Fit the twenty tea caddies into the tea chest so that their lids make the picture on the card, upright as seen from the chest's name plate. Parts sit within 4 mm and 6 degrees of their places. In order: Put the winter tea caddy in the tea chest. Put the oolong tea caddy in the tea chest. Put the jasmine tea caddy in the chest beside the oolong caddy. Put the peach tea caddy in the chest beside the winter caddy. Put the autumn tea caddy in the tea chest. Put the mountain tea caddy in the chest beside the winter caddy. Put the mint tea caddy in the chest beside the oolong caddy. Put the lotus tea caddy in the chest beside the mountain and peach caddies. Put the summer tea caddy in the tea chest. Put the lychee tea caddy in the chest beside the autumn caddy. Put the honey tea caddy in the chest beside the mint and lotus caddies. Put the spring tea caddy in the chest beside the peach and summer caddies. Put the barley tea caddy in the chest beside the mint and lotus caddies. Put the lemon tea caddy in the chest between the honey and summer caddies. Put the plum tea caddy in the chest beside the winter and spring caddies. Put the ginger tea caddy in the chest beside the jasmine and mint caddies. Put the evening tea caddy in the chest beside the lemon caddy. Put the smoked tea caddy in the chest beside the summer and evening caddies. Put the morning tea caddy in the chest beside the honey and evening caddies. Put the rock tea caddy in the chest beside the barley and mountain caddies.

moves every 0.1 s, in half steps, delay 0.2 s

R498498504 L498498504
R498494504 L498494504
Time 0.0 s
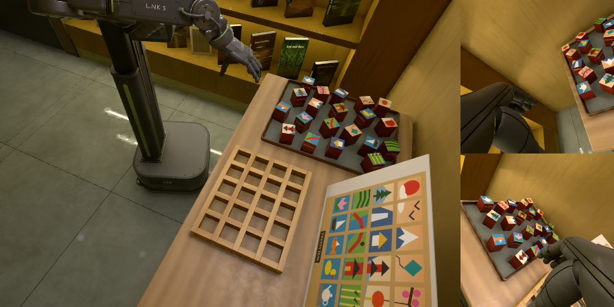C553 R512619410500600500600500497080t513490603i518589604m503590605r489590602l476588586e417562393 L544611498500600500400500503081t513510603i518411604m503410605r489410602l476412586e498549571

R496482503e501482498 L498482504e501484498
R497464501e501464498 L497464501e501464498
R497446501e500448500 L497446501e501448498
R496434503e500446500 L496436503e498446499
R498434504e500448500 L498436504e499448502
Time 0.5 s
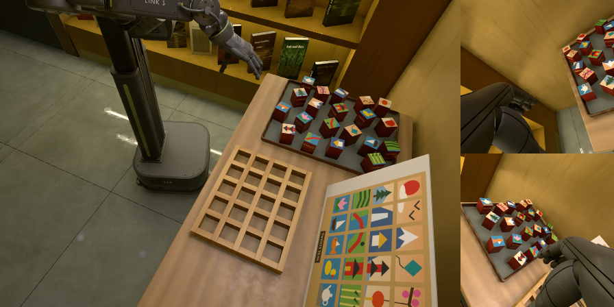C553 R512616410500600500600500497080t513490603i518589604m503590605r489590602l476588586e417559393 L544607498500600500400500503081t513510603i518411604m503410605r489410602l476412586e498547571

R498440504e500450500 L498442504e500448500
R499448502e503450499 L498448504e501450498
R499450502e501450498 L499450502e501450498
R497454501e503450499 L497454501e503452499
R496464503e504452497 L496464503e504456497
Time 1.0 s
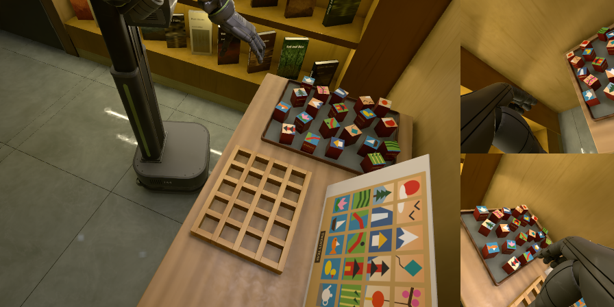C553 R512603410500600500600500497080t513490603i518589604m503590605r489590602l476588586e417548393 L544594499500600500400500503081t513510603i518411604m503410605r489410602l476412586e498535571

hold
hold
hold
L499498502
hold
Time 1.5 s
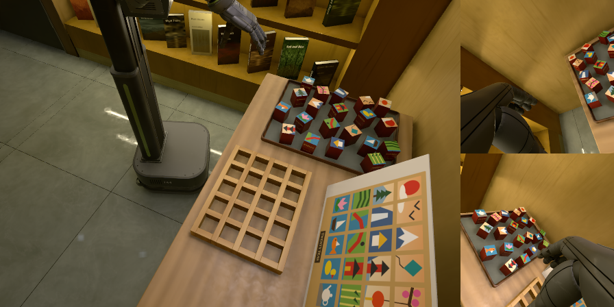C553 R512597410500600500600500497080t513490603i518589604m503590605r489590602l476588586e417539393 L544589499500600500400500503081t513510603i518411604m503410605r489410602l476412586e498527571

hold
R491498488506510510500
R480504473515524522500
R455530465527542538500
R435562469533552548500
R418600488534554550500
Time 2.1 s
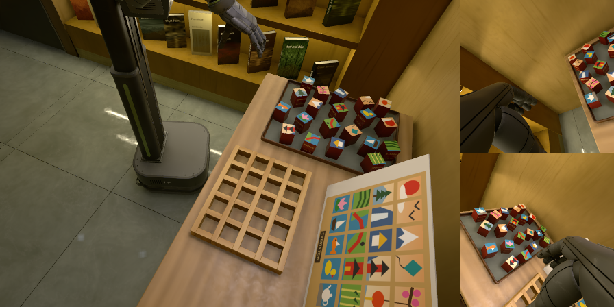C553 R511598408495600504600505492080t513490603i518589604m503590605r489590602l476588586e417539393 L544589499500600500400500503081t513510603i518411604m503410605r489410602l476412586e498527571

R413626505532550547500e522488501
R415646522526542539500e537494490
R420654530521536532500e552504480
R428658536517528527500e568520466
R434660537515524522500
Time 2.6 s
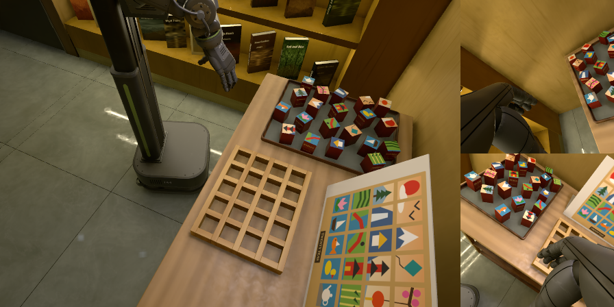C553 R494619406469588535582543463080t513490603i518589604m503590605r489590602l476588586e421537393 L544589498500600500400500503081t513510603i518411604m503410605r489410602l476412586e498527571

R440662536515520519500
R444664536513520518500
R448666533509518516500
R454666530509516514500
R460668528508514511500
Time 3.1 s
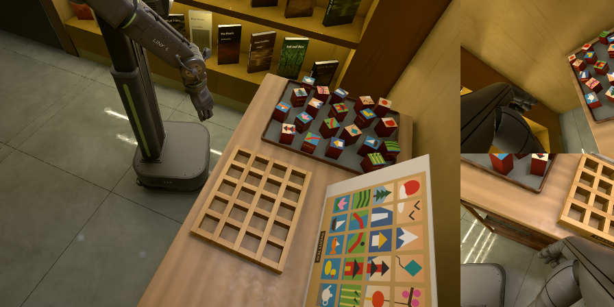C553 R480655414462576552565562456080t513490603i518589604m503590605r489590602l476588586e436549383 L544589498500600500400500503081t513510603i518411604m503410605r489410602l476412586e498527571

R463670526506512510500
R469672524506512510500
R473672520504510509500
R478674515504510509500
R482674513502508508500
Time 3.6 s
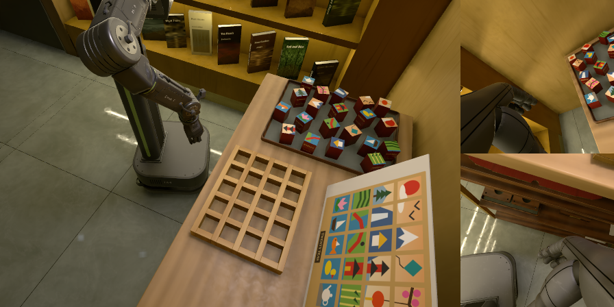C553 R471692420461568562553572455080t513490603i518589604m503590605r489590602l476588586e442584376 L544589498500600500400500503081t513510603i518411604m503410605r489410602l476412586e498527571

R486676509502508505500
R490672506502508505500
R496662500500506504500
R502648496500506504500
R503628495
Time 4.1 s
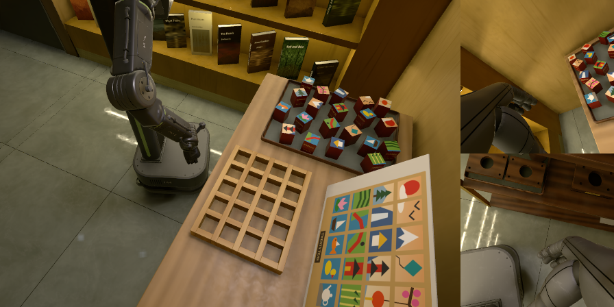C553 R467731423461563568545577455080t513490603i518589604m503590605r489590602l476588586e443619386 L544589498500600500400500503081t513510603i518411604m503410605r489410602l476412586e498527571

R504608493499504502500
R503582495
R502556496498502499500
R501530498
hold
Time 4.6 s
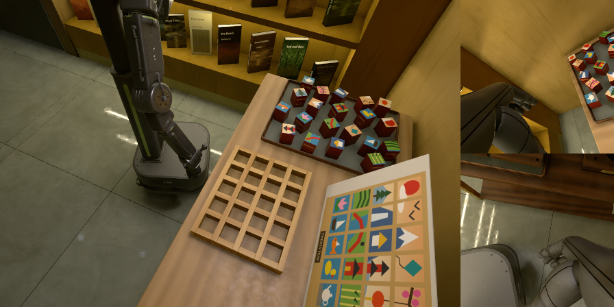C553 R468758422461560570541579455080t513490603i518589604m503590605r489590602l476588586e447644410 L544589499500600500400500503081t513510603i518411604m503410605r489410602l476412586e498527571

hold
hold
hold
hold
hold
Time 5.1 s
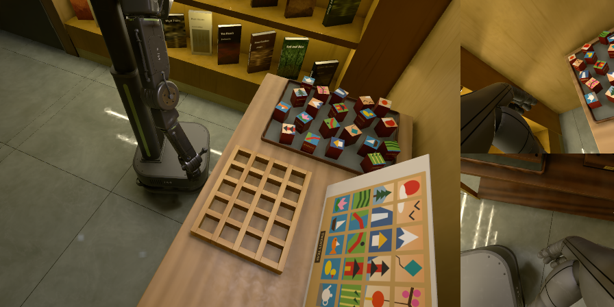C553 R468762422462561570541579454080t513490603i518589604m503590605r489590602l476588586e450648417 L544589498500600500400500503081t513510603i518411604m503410605r489410602l476412586e498527570

hold
hold
R499498502
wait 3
B501500496
B502501489
B504502481
B505503473
B507504466
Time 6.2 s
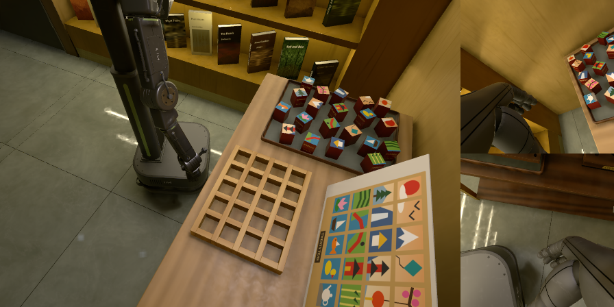C553 R467762422463561570541578453080t513490603i518589604m503590605r489590602l476588586e449648417 L544588497500600500400500504081t513510603i518411604m503410605r489410602l476412586e499527570

B509505458
R499498502 B510506451
B511506444
B512506439
B514507433
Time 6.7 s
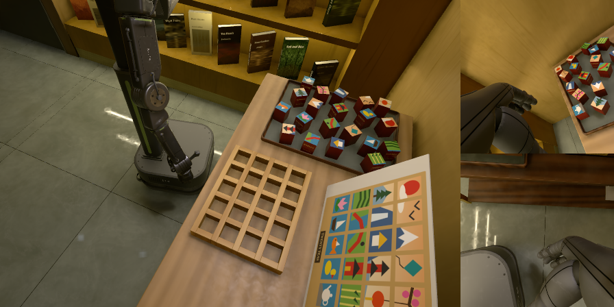C553 R460762419472561574534578448080t513490603i518589604m503590605r489590602l476588586e441648416 L546589484500600500401500517081t513510603i518411604m503410605r489410602l476412586e511527561

B515508428
B516508424
B517508420
B517508417
B518508415
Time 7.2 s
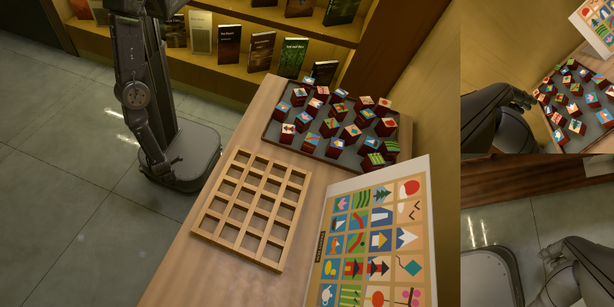C553 R445762416491561579521578441080t513490603i518589604m503590605r489590602l476588586e426648418 L545589458500600500409500541081t513510603i518411604m503410605r489410602l476412586e530527542

B518508414
B518509413
B518509412
B518509413
B517509415
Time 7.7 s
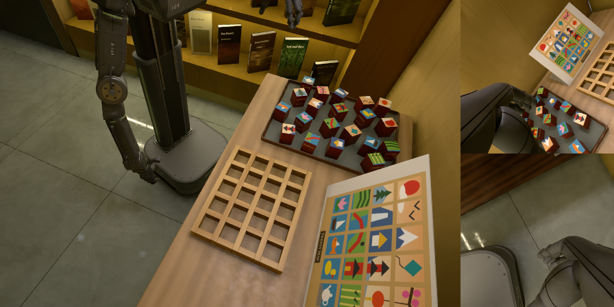C553 R426762418516561578502578438080t513490603i518589604m503590605r489590602l476588586e409648425 L534589427500600500425500567081t513510603i518411604m503410605r489410602l476412586e545527512

B517508418
B517508421
B516508424
B514508428
B513507433
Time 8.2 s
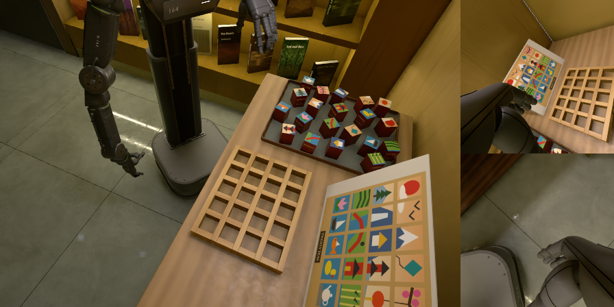C553 R409762425538561569483578440080t513490603i518589604m503590605r489590602l476588586e395648437 L514588402500600500449500586081t513510603i518411604m503410605r489410602l476412586e551527479

B513506439
B512505445
B510505452
B508505459
B507504466
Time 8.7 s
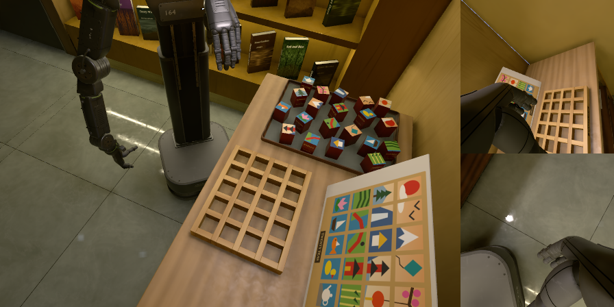C553 R397762435555561557468578447080t513490603i518589604m503590605r489590602l476588586e386648451 L493589385500600500472500596081t513510603i518411604m503410605r489410602l476412586e547527449

B505503474
B503502482
B502501490
hold
hold
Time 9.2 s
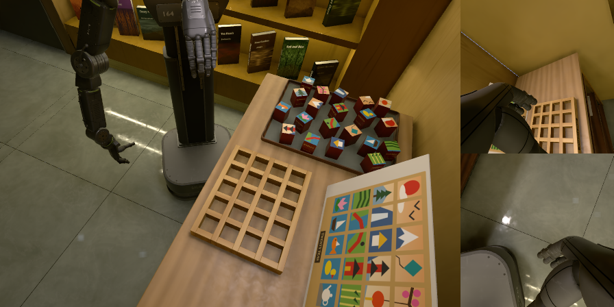C553 R393762440560561552463578450080t513490603i518589604m503590605r489590602l476588586e384648456 L484589381500600500482500598081t513510603i518411604m503410605r489410602l476412586e544527441

hold
R502498501
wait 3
Li501500500r500506501l500501500
Lm501500500r500528499l501515506
Li502500500r501552479l504541500
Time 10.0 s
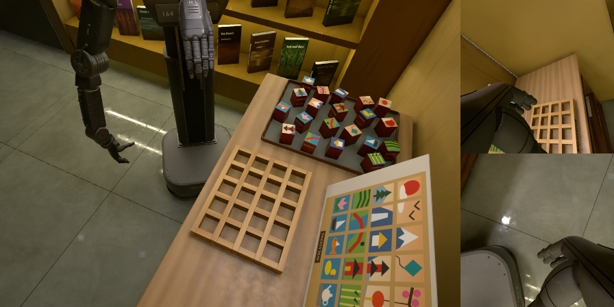C553 R393762440560561551463578450080t513490603i518589604m503590605r489590602l476588586e384648456 L483589381500600500482500598081t513510603i518411604m503410605r489410602l476412586e544527440

Lm502500500r502547457l506552478
Lr500525460l504536462
Lr500503477l501513467
Lr501499491l500500485
Ll500500495
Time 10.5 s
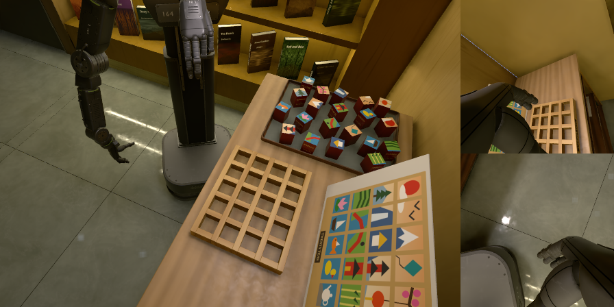C553 R393762440560561551463578450080t513490603i518589604m503590605r489590602l476588586e384648456 L483589381500600500482500598081t513510603i520411604m505410605r491467565l482467568e544527440

L512506507t500495501i500508501m500505500l501500497
L532522513500498500500t500490501i500513501m500511500
L566546524500496500500t500489501i500513500m500512500
L603578537500494500500t500487500i500510500m500512500
L633608549500492500500t500495500i500505500m500505500e600538529
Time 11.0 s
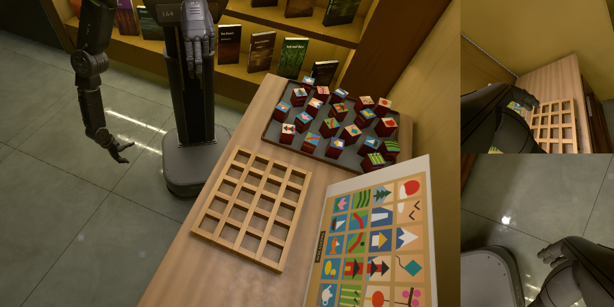C553 R393762440560561551463578450080t513490603i518589604m503590605r489590602l476588586e384648456 L485590381500600500482500598075t513505604i520419606m505416605r492466556l482468551e546527441

L648634555500492500500t500495500m500505500e614562530
L650652558500492500500t500491500i500505500m500504500r500500499e628600528
L649662557500492500500t500498500i500501500m500501500e639640534
L649662557500492500500t500493500i500503500m500504500e641670558
L649656557500492500500t500502500i500498500m500501500e632686596
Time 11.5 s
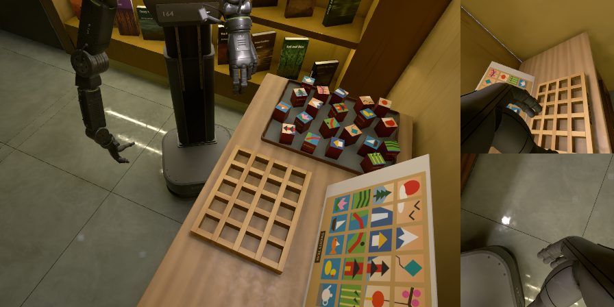C553 R393762440560561551463578450080t513490603i518589604m503590605r489590602l476588586e384648456 L512614391500600500477500597051t513493605i520430605m505428605r492466556l482467550e568538446

L650640558500492500500m499500500e611682635
L652618559501490498500m500499500e584650659
L655586559499490497500m500499500e549602670
L655552559499490497500
L653526558499492497500
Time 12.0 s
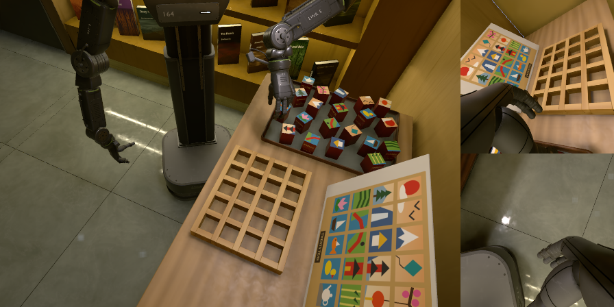C553 R393762440560561551463578450080t513490603i518589604m503590605r489590602l476588586e384648456 L544646402498600500472499596050t513492605i520429605m505429605r492466555l482467550e595576468

L649508556501490498500
L650502554501490498500
L650498554500490500500
L650498554498492499500
L649498556498492499500e477508576
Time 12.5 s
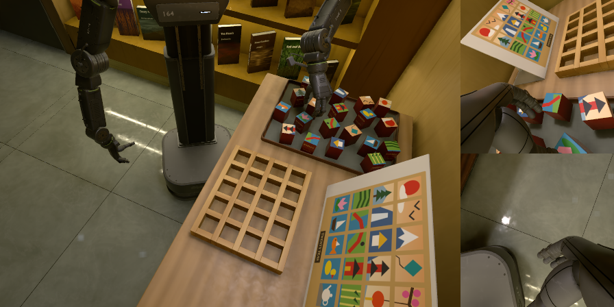C553 R393762440560561551463578450080t513490603i518589604m503590605r489590602l476588586e384648456 L577653415499600501465499594050t513492605i520429605m505429605r492466555l482467550e597584503

L649498556499492497500e481506556
L648498555501492498500e486502538
L648502555501492498500e493500517
L644508553501492498500
L629518547499492497500
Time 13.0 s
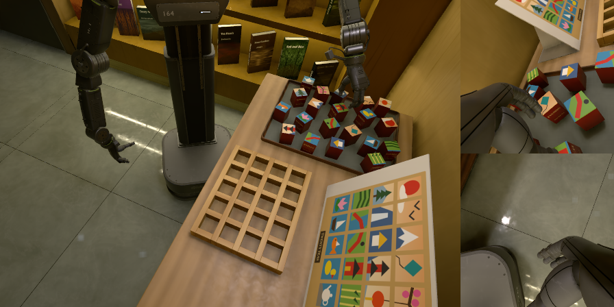C553 R393762440560561551463578450080t513490603i518589604m503590605r489590602l476588586e384648456 L611654427499600500459500591050t513492605i520429605m505429605r492466555l482467550e593586519

L596526536499494497500
L560526523
L528516511
hold
hold
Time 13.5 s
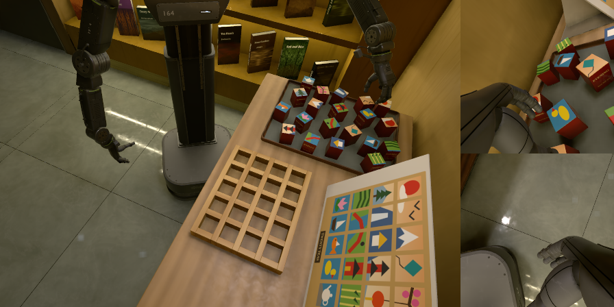C553 R393762440560561551463578450080t513490603i518589604m503590605r489590602l476588586e385648456 L636658436499600500455500589050t513492605i520429605m505429605r492466555l482467550e593585517

hold
hold
hold
L496498500
L493498501
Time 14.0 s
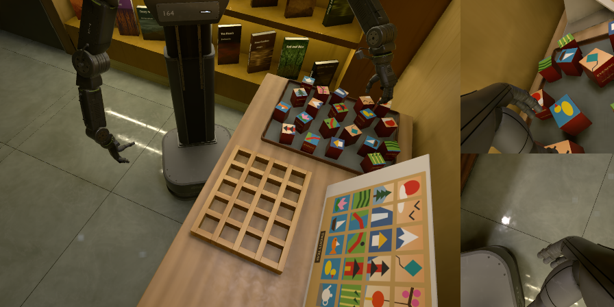C553 R393762440560561551463578450080t513490603i518589604m503590605r489590602l476588586e385648456 L637659436500600500455500589050t513492605i520429605m505429605r492466555l482467550e594585516

hold
hold
hold
hold
B501499492
B503498481
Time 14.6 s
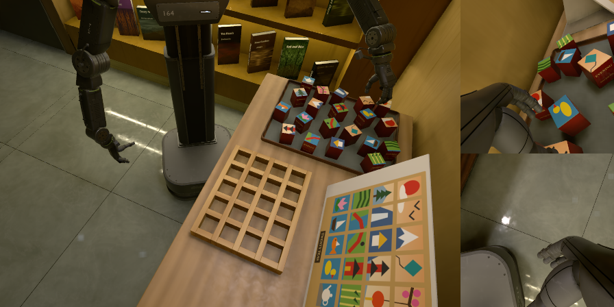C553 R393762440560561551463578450080t513490603i518589604m503590605r489590602l476588586e385648456 L637659436500600500455500589050t513492605i520429605m505429605r492466555l482467550e594585517

B505498474
B504498481
L498498499
hold
hold
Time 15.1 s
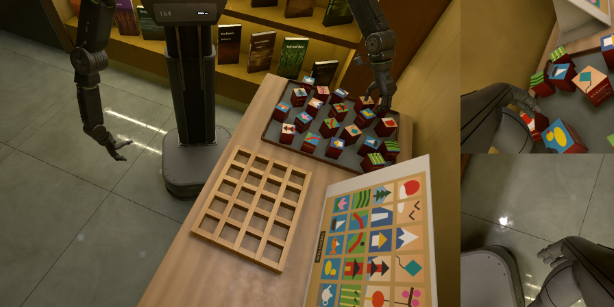C553 R389762442563561548460578452080t513490603i518589604m503590605r489590602l476588586e382648459 L632658425500600500460500592050t513492605i520429605m505429605r492466555l482467550e594585508

hold
hold
hold
hold
hold
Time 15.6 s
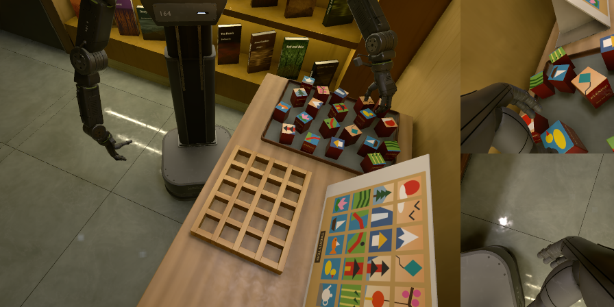C553 R389762443563561548460578452080t513490603i518589604m503590605r489590602l476588586e382648459 L632658425500600500460500592050t513492605i520429605m505429605r492466555l482467550e594585508

hold
L502510505
L503520506
L505528507500498500500
L505532507
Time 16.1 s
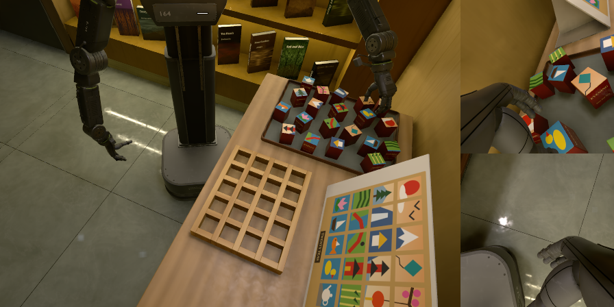C553 R389762443563561548460578452080t513490603i518589604m503590605r489590602l476588586e382648459 L632659425500600500460500592050t513492605i520429605m505429605r492466555l482467550e594585508

L506532506
L503532504
L499530502
L499528502
L499518502
